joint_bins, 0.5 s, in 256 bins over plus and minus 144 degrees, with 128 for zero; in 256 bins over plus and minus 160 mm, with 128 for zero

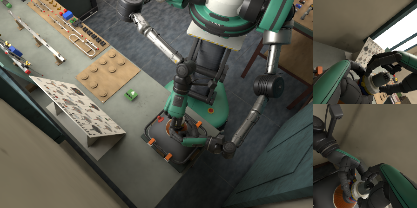R joints 111 23 -105 94 68 -66 72, 557 11 265, 0 0 -100, 99 13 0, 39, tips 11 19 124, 25 74 125, 6 73 125, -10 41 58, -23 41 53. L joints 57 19 -40 50 120 -76 7, 559 17 235, -61 -79 -9, -79 59 19, 45, tips 13 -18 124, 23 -77 125, 7 -77 125, -10 -43 56, -23 -42 50. Torso joints 269. Base. Camera 932 95 1152, -40 -19 -90, -42 91 0

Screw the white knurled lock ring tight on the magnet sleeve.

129 123 127 124 129 118 143 45 128 128 128 128 127 128 128 128 128 129 127 131 129 127 131 128 128 128 128 128 128 128 78 130 128 128 128 128 128 128 128 128 128 128 128 128 128 128 126 128 128 128
